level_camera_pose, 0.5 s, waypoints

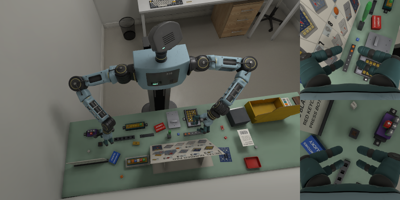R -397 1157 277, -35 91 -22, -52 1 85, 27, tips 19 -22 109, 19 21 109, -19 22 109, -19 -22 109. L 240 1066 325, -55 79 -27, -44 0 90, 29, tips 19 22 109, 19 -23 109, -19 -22 109, -19 23 109. Base. Camera 2055, -6 89 45, 100 6 0
R401789319465591478448501585027t500500500i500500500m500500500r500500500 L560767331445579473456500590029t500500500i500500500m500500500r500500500 B500500500

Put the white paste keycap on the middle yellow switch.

R363799298464580452420500560027i500501500
